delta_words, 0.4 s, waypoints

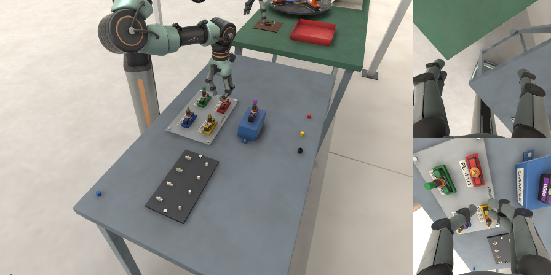R 44 573 814, 0 100 0, 80 0 -61, 19, tips 0 -19 145, 12 18 146, -12 17 147. L 252 518 1435, 0 100 0, 51 0 -86, 126, tips 0 75 145, 12 -74 147, -12 -74 147. Base. Camera 1512, 0 70 71, 100 0 0

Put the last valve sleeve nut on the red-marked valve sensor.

R right 112 up 19 near 18 ccw 25 open 1t500500500i500500500m500500500 L right 1 near 1 tipaway 0 B500500500
